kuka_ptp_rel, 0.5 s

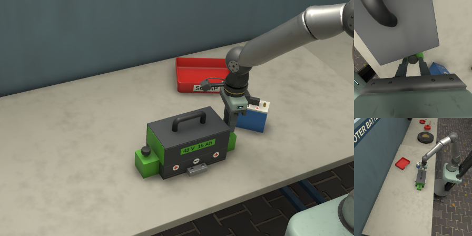R joints -7 24 18 112 -11 45 -45, 470 174 925, 1 0 -100, 97 -24 0, 30. Torso joints 493. Camera -519 916 1918, 68 -39 -63, -45 -89 6

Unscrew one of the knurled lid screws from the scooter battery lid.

PTP_REL {A1 -4.20, A2 -0.75, A3 -5.05, A4 0.51, A5 3.49, A6 -0.74, A7 22.84}
GRIP(20.3)
